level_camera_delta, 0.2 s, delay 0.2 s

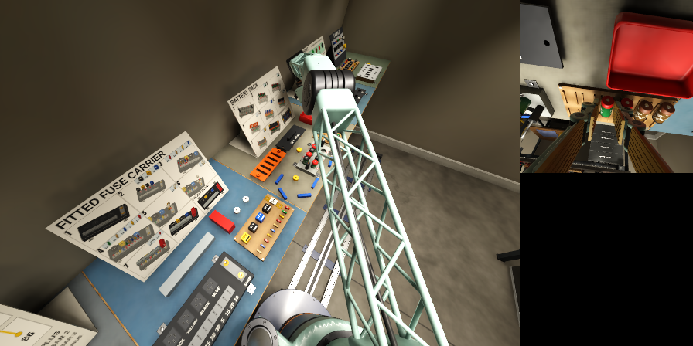R 363 619 826, 53 77 -36, 57 0 82, 29. Base. Camera 1513, 0 80 60, 100 0 0

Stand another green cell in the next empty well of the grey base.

R500501500500500500488 B500500500
